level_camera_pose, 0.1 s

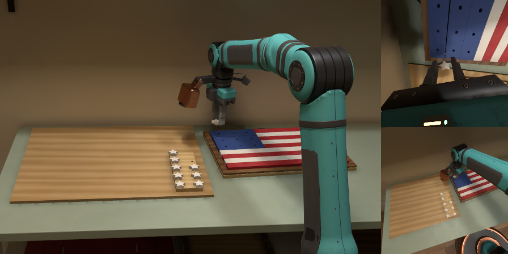R 127 729 1613, -1 100 0, 48 0 -88, 31. Camera 823, 2 43 90, 100 -5 0
R532682653499600500548500412031

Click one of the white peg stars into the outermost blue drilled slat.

R535689660500600500548500412028
